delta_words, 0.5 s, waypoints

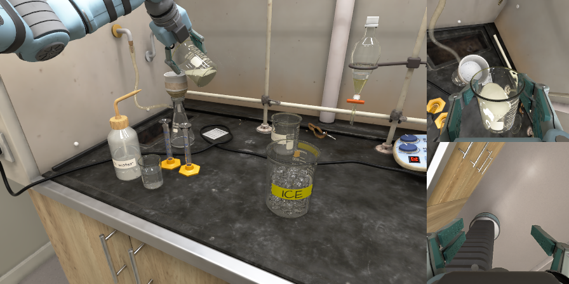R 263 194 -161, 0 100 0, 16 0 -99, 120. L -77 129 772, 22 75 62, 74 -54 40, 79. Camera 400, -2 46 89, 100 5 0

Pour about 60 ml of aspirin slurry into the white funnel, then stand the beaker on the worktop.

R near 1 tipaway 0 L left 5 up 4 away 2 tipnear 7 tipright 9 close 13
